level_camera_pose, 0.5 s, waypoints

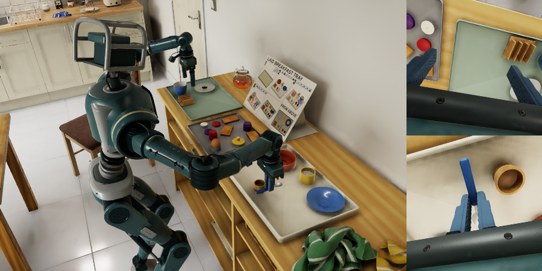R 190 908 1020, 1 100 1, -37 0 93, 11. L -122 761 1694, 0 100 0, -37 0 93, 110. Base. Camera 976, -3 55 84, 100 6 0
R547727505501600501463500593011 L469690673500600500463500593110 B500500500

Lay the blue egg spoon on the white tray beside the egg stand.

R548734505501600501463500593009 L469690674
